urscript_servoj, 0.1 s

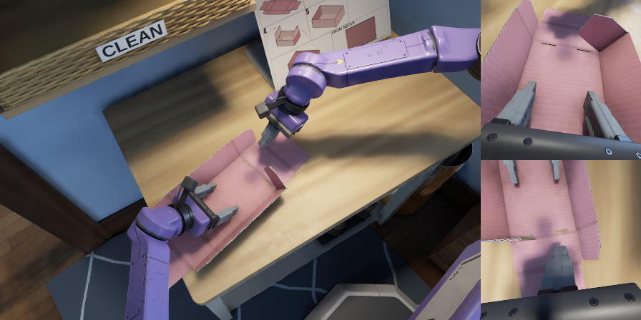R joints 109 32 65 86 103 61 -65, 586 -57 863, 16 43 -89, 98 0 17, 0. L joints 88 46 75 80 131 62 -100, 569 108 800, -1 -80 -60, -100 1 0, 70. Torso joints 615. Base. Camera 262 271 1618, 38 -29 -88, -68 -73 -5
servoj([1.9080, 0.5499, 1.1342, 1.5062, 1.7990, 1.0674, -1.1302]) # right
rq_move(255) # right
servoj([1.5304, 0.7953, 1.3032, 1.4020, 2.2813, 1.0764, -1.7462]) # left
rq_move(64) # left
set_torso([0.615])
set_base([0.000, 0.000, 0.0000])

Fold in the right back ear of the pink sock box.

servoj([1.8384, 0.3632, 1.1494, 1.1158, 1.8577, 1.2613, -1.3761]) # right
rq_move(254) # right
servoj([1.5222, 0.7830, 1.2941, 1.3879, 2.2722, 1.0709, -1.7492]) # left
set_base([0.000, 0.000, 0.0003])
